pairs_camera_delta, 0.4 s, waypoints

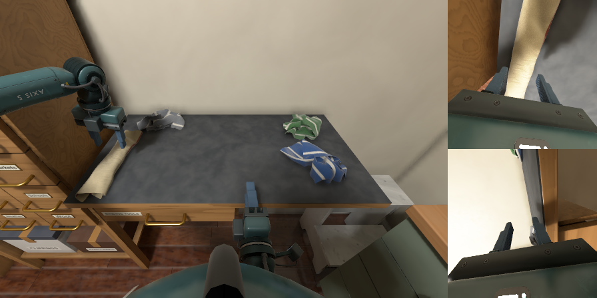R 65 111 462, 1 -66 75, 0 75 66, 41. L -345 -20 554, -15 72 68, 99 11 10, 60. Base. Head 0 42. Camera 1291, 0 -74 -67

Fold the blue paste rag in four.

R: position x=+0 y=+0 z=+0 | L: position x=+34 y=-46 z=-30 rotation rx=+8.3 ry=+5.9 rz=-5.5 | base forward=+0 left=+0 turn_left=+0.0
